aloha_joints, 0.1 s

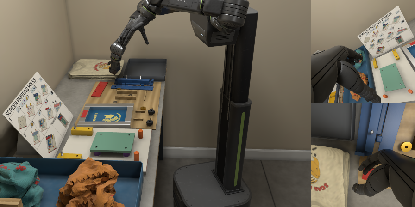R joints 75 42 -115 77 54 -66 -71, 547 -396 117, 47 -78 -41, -32 28 -90, 30, tips 12 18 104, 19 60 105, 5 61 105, -8 34 55, -18 32 50. L joints 144 65 -128 116 87 -67 49, 502 280 493, 0 1 -100, -100 0 0, 81, tips 13 10 103, 18 -89 104, 3 -90 105, -11 -90 102, -24 -88 86. Torso joints 921. Base. Camera 727 1617 962, -19 -85 -48, -97 23 -2
[2.517, 1.139, -2.228, 2.018, 1.516, -1.173, 0.848, 1.00, 0.013, 0.010, 0.103, 0.018, -0.089, 0.104, 0.003, -0.090, 0.105, -0.011, -0.090, 0.102, -0.024, -0.088, 0.086, 1.309, 0.739, -2.015, 1.347, 0.951, -1.149, -1.238, 0.37, 0.012, 0.018, 0.104, 0.019, 0.060, 0.105, 0.005, 0.061, 0.105, -0.008, 0.034, 0.055, -0.018, 0.032, 0.050, 0.921, 0.000, 0.000, 0.000]

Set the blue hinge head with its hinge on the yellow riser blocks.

[2.516, 1.151, -2.231, 2.014, 1.515, -1.170, 0.836, 1.00, 0.013, 0.010, 0.103, 0.018, -0.089, 0.104, 0.003, -0.090, 0.105, -0.011, -0.090, 0.102, -0.024, -0.088, 0.086, 1.311, 0.733, -2.015, 1.349, 0.950, -1.158, -1.232, 0.38, 0.012, 0.018, 0.104, 0.020, 0.060, 0.105, 0.005, 0.061, 0.105, -0.008, 0.034, 0.055, -0.018, 0.032, 0.050, 0.921, 0.002, -0.021, -0.045]
